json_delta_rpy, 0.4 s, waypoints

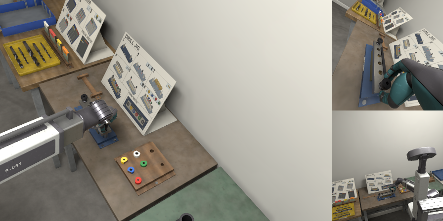R 574 309 91, 1 -2 -100, 43 90 -1, 34, tips 15 22 122, 24 72 123, 6 72 123, -8 31 77, -18 32 68. Base. Camera 361 -523 1093, 36 59 -72, 89 -44 9

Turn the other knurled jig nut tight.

{"arm": {"position": {"x": 0.2, "y": 2.0, "z": 1.6}, "rotation": {"roll": 1.0, "pitch": 0.5, "yaw": 56.5}, "thumb": {"thumb_x": 0.2, "thumb_y": 0.1, "thumb_z": 0.0}, "index": {"index_x": -0.5, "index_y": -0.1, "index_z": 0.0}, "middle": {"middle_x": 0.0, "middle_y": -0.6, "middle_z": -0.1}, "ring": {"ring_x": 0.0, "ring_y": 0.5, "ring_z": 0.7}, "little": {"little_x": 0.0, "little_y": 0.2, "little_z": 2.3}}}
